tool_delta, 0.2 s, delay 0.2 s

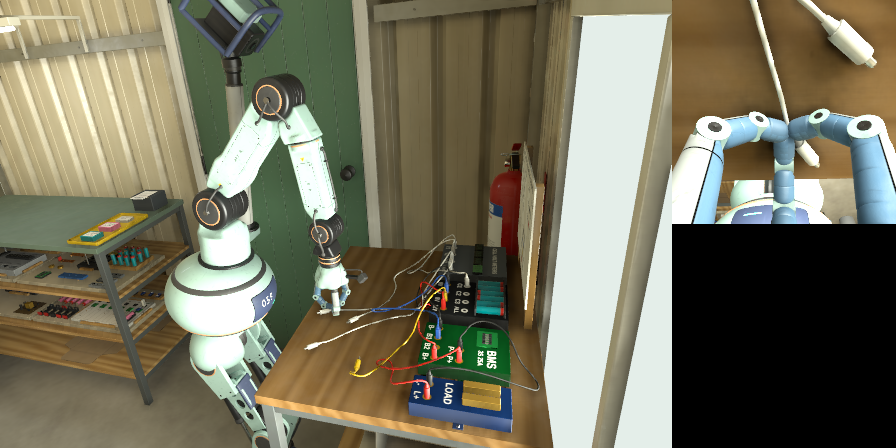R -71 711 1067, -1 100 0, -76 -1 -65, 0, tips 0 -4 133, 9 7 133, -7 4 132. Base. Camera 711, -4 39 92, 100 9 0

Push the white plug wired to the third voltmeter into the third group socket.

R500500496t500506495i494494495m506496496 B500500500
